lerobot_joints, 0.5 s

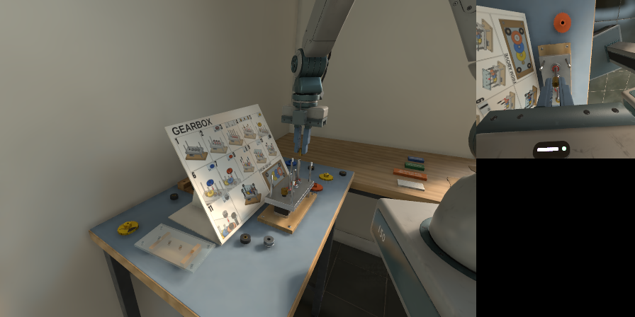R joints 15 23 -40 123 23 41 40, 322 -304 1021, 0 0 -100, -94 34 0, 11. Torso joints 599. Base. Camera 345 320 1231, 24 -90 -37, -97 -25 -1
{"j1.pos": 15.3, "j2.pos": 23.1, "j3.pos": -39.7, "j4.pos": 123.5, "j5.pos": 22.6, "j6.pos": 40.8, "j7.pos": 39.9, "grip.pos": 10, "t1.pos": 598.8, "forward.pos": 0.0, "left.pos": 0.0, "turn_left.pos": 0.0}

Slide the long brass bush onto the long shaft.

{"j1.pos": 15.1, "j2.pos": 23.5, "j3.pos": -39.2, "j4.pos": 124.2, "j5.pos": 23.3, "j6.pos": 39.7, "j7.pos": 39.9, "grip.pos": 0, "t1.pos": 598.8, "forward.pos": 0.0, "left.pos": 0.0, "turn_left.pos": 0.0}
